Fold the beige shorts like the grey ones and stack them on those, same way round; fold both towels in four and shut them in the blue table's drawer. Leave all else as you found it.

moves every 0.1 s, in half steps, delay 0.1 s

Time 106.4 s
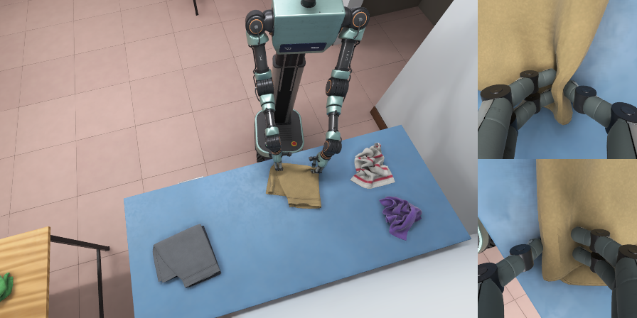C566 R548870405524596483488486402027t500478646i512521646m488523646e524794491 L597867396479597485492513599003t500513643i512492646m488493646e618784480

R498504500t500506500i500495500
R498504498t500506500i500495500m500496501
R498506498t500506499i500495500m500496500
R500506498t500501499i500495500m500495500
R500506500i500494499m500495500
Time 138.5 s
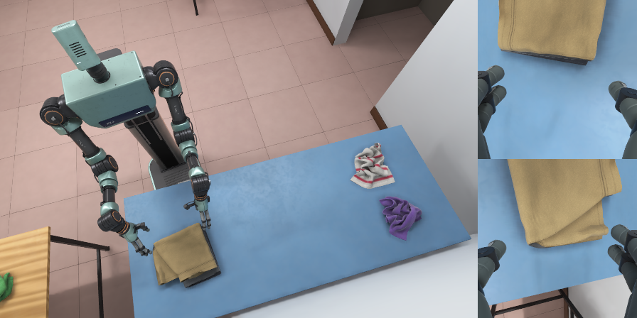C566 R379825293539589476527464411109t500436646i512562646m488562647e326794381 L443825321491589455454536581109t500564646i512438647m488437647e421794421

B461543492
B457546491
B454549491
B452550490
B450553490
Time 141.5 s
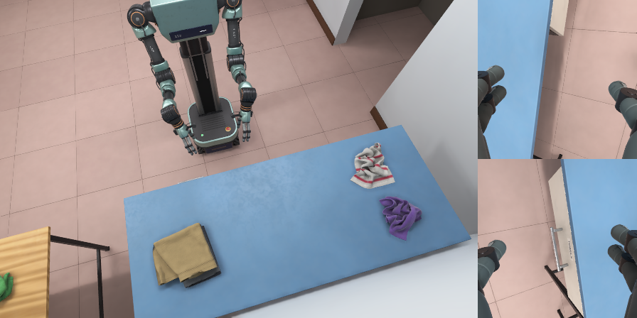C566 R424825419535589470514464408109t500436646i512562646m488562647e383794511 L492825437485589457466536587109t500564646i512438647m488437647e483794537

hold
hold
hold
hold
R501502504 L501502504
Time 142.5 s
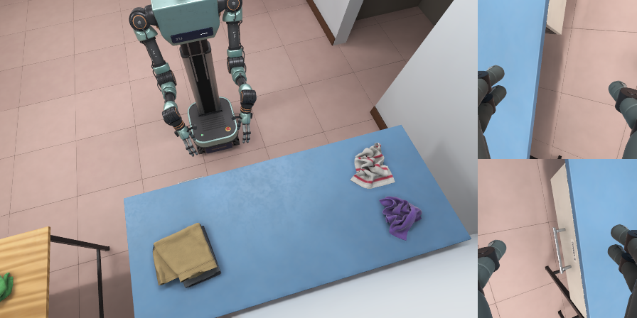C566 R424832419534589470514464408109t500436646i512562646m488562647e383799511 L492832437485589457466536587109t500564646i512438647m488437647e483799537

R501550504e500544500 L500550502e502544500
R500542502e500542498 L500544502e502542498
R500536502e501540496 L498538502e501540496
R498536502e499540496 L498536502e501540496
R498538502e499540496 L498536502e501540496
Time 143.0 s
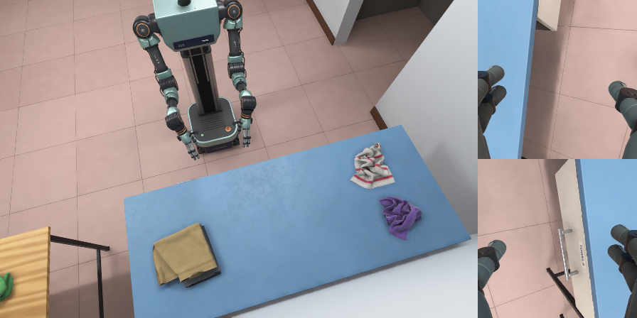C566 R424844419534589470514464408109t500436646i512562646m488562647e383810511 L492844437485589457466536587109t500564646i512438647m488437647e483811537

R498542502e499540496 L500540502e502540498
R500538502e501540496 L500540502e502540498
R500538502e501540496 L500540502e502542498
R500538502e501542496 L500540502e502542498
R500536502e501542496 L500536502e501542496
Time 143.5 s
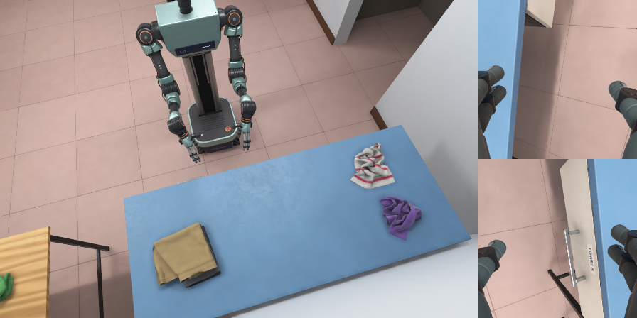C566 R424855419534589470514464408109t500436646i512562646m488562647e383821511 L492855437485589457466536587109t500564646i512438647m488437647e483821537

R500528502e501538494 L498526502e501538494
R500512500e501522494 L498510502e501522494
R498502502
hold
hold
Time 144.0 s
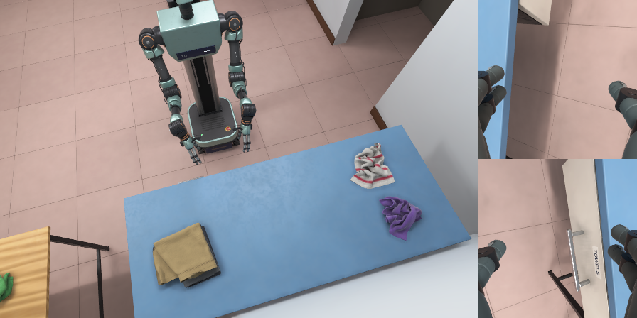C566 R424860419535589470514464408109t500436646i512562646m488562647e383829511 L492860437485589457466536587109t500564646i512438647m488437647e483829537

hold
R496506501496500501500t500503500i500498500m500499500
R492510499492502501500t500511500i500489500m500491500
R486516498486502502500t500513500i500488500m500489500
R481520495482502503500i500488500m500489499
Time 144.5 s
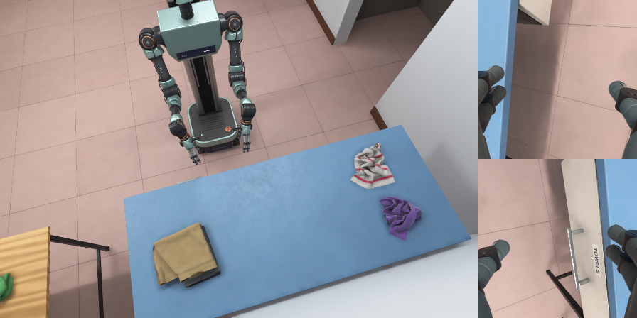C566 R423861419534588467513461409097t500443646i512556646m488557647e383829512 L492860437485589457466536587109t500564646i512438647m488437647e483829537

R477528495478502503500i500488500m500489499
R477528495476502503500t500503500i500488500m500489500
R479530495476502503500t500504499i500488500m500487500
R479528493476504503500t500507499i500488500m500488500
R477530493476504503500t500509500i500495500m500489500
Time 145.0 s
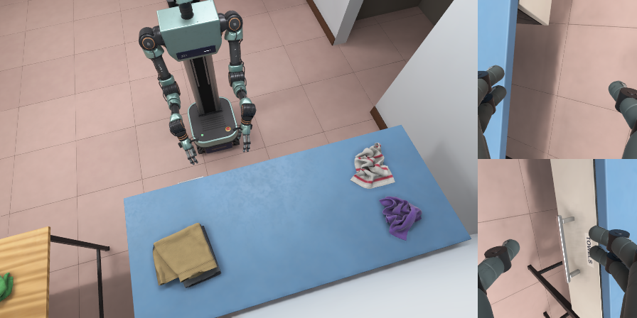C566 R417870416530580448513442419067t500453645i512537646m488538646e379835523 L492860437485589457466536587109t500564646i512438647m488437647e483829537

R477528495478502503500t500509500i500495500m500495500
R477530495478502503500t500512500i500496500m500496500
R477530493476504503500t500503500m500497500
R477530493476504503500t500511498i500489498m500488498
R477530495476502503500t500501500i500499500m500499500
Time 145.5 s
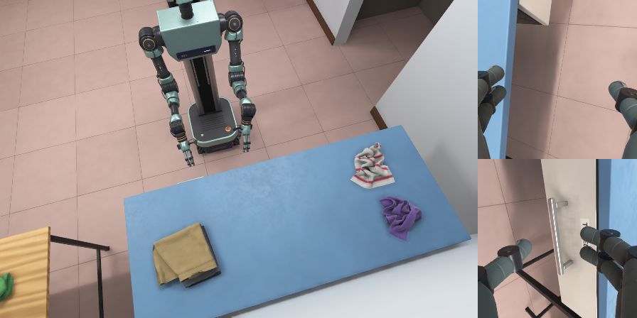C566 R411877413527568432512428432046t500466645i512529646m488529646e375838530 L492860437485589457466536587109t500564646i512438647m488437647e483829537

R479528495476502503500t500511498i500493499m500494499
R477530495476502503500t500500501i500504501m500504501
R479528495478504503500
R479526495480504503500
R485518496484502500500m500502500
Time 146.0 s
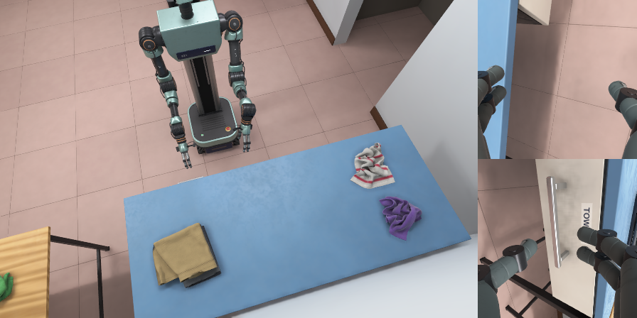C566 R406884411524556420513417446042t500470645i512529647m488529646e372839534 L492860437485589457466536587109t500564646i512438647m488437647e483829537

R490516497488500502500
R494508499
R498500500
hold
hold
hold
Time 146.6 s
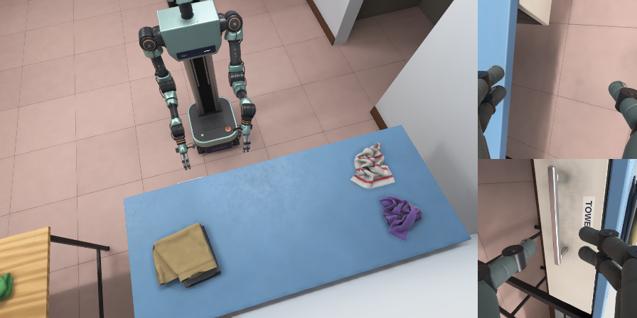C566 R404887411523550417514414451044t500469645i512530647m488530646e371839534 L492860437485589457466536587109t500564646i512438647m488437647e483829537

hold
R500498500
hold
R500498500
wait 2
R499502496t500505500i500495500m500495500
R501506492
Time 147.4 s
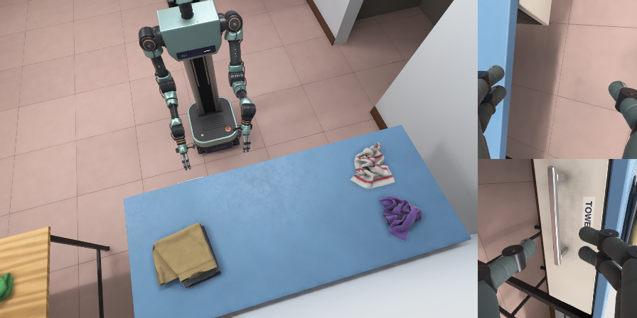C566 R404887410523550417514414451044t500469645i512530647m488530646e371839534 L492860437485589457466536587109t500564646i512438647m488437647e483829537

R502510484t500501500i500499500m500499500
R503512479t500506498i500495499m500495499
R504514475t500501500i500499500m500500501
R504516475t500506499i500495499m500496499
R504516475t500499501i500500501m500500501
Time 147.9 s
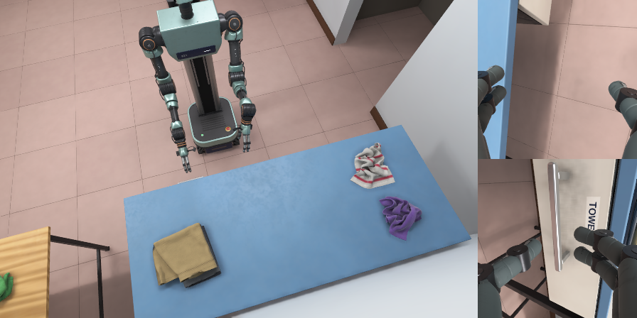C566 R404890406523550417513414451032t500475644i512525646m488525646e372837528 L492860437485589457466536587109t500564646i512438647m488437647e483829537

R504516473t500498501i500501500
R506514473
R506516473i500501500
R506516473
R506514475m500500499
